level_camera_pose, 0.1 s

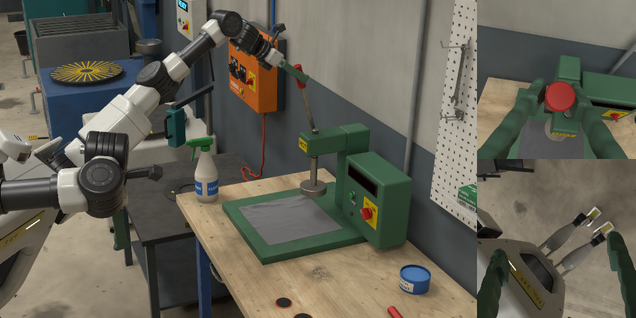R -282 682 1192, -14 85 51, 39 52 -76, 124. L 197 635 2029, 75 61 27, 34 0 -94, 27. Camera 2064, -1 42 91, 100 1 0
R430670548486585551539552424124 L549659757575561527534500406027

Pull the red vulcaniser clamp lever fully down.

R429670548 L546659756571565527535501406019
